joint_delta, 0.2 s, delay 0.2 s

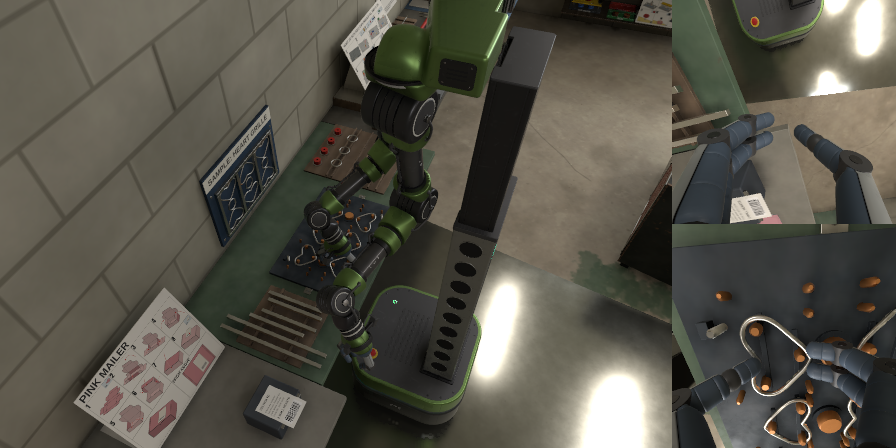R joints -54 19 44 30 -88 46, 280 147 823, 4 1 -100, 100 0 4, 43, tips 0 -31 129, 12 29 131, -12 30 131. L joints 76 -22 106 -40 -82 -91, 71 472 919, 0 0 -100, -94 34 0, 22, tips 0 20 146, 12 -19 147, -12 -19 147. Torso joints 833. Base. Camera -174 1029 2211, 29 -58 -76, -91 -42 -4

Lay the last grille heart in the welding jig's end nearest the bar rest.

R500510472501516491485t500510496i500492498m500492498 L500500500500500500501t500500500i500500500m500500500 B500500500
